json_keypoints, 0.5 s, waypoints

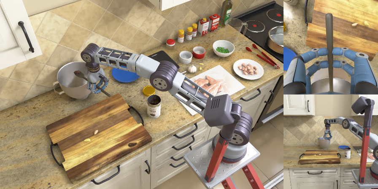R 853 433 202, -6 0 -100, -28 96 2, 5, tips 18 -11 129, 18 10 129, -18 10 128, -18 -11 128. Base. Camera -145 748 1339, 56 -33 -76, -52 -85 -2
{"arm": {"points": [860.2, 432.1, 322.0, 856.3, 420.7, 201.9, 849.3, 444.7, 202.5], "thumb": [18.4, -11.3, 128.6], "index": [18.4, 9.7, 128.7], "middle": [-18.4, 9.6, 128.5], "ring": [-18.4, -11.3, 128.2]}, "base": [0.0, 0.0, 0.000]}

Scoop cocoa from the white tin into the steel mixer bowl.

{"arm": {"points": [881.2, 397.6, 326.8, 854.5, 426.6, 213.0, 850.1, 444.7, 220.4], "thumb": [18.4, 5.0, 117.3], "index": [18.4, -17.1, 107.9], "middle": [-18.4, -17.4, 107.5], "ring": [-18.4, 15.7, 108.2]}}
